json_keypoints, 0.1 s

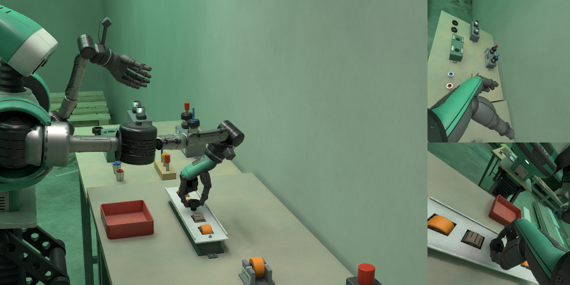R 504 -25 75, 0 1 -100, -99 13 0, 15, tips 16 28 123, 15 70 125, 6 45 63, -10 43 56, -22 41 51. L 443 362 375, 90 -29 -34, -12 -89 43, 96, tips 15 12 123, 21 -106 124, 4 -106 125, -13 -107 122, -28 -104 102. Base. Camera 90 -1732 796, 25 92 -30, 96 -26 1
{"right": {"points": [503.8, -25.4, 194.8, 521.1, -26.9, 74.8, 486.7, -22.3, 74.8], "thumb": [16.2, 27.6, 123.4], "index": [15.1, 70.1, 125.1], "middle": [6.3, 44.6, 63.3], "ring": [-10.2, 42.9, 55.7], "little": [-21.8, 41.4, 50.9]}, "left": {"points": [335.8, 396.1, 416.2, 436.3, 310.0, 400.6, 450.2, 413.5, 350.2], "thumb": [15.0, 12.0, 123.1], "index": [21.1, -105.7, 124.2], "middle": [4.0, -106.2, 125.3], "ring": [-12.6, -106.9, 121.5], "little": [-28.1, -104.4, 102.2]}, "base": [0.0, 0.0, 0.000]}

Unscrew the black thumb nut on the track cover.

{"right": {"points": [503.2, -22.4, 195.2, 513.6, -22.7, 75.2, 493.0, -22.9, 75.2], "thumb": [16.2, 31.7, 122.4], "index": [16.2, 65.6, 124.1], "middle": [6.3, 44.4, 63.7], "ring": [-10.4, 43.1, 55.3], "little": [-21.4, 41.4, 50.9]}, "left": {"points": [336.6, 396.0, 416.1, 437.0, 309.7, 400.4, 451.1, 413.2, 350.0]}, "base": [0.0, 0.2, 0.001]}
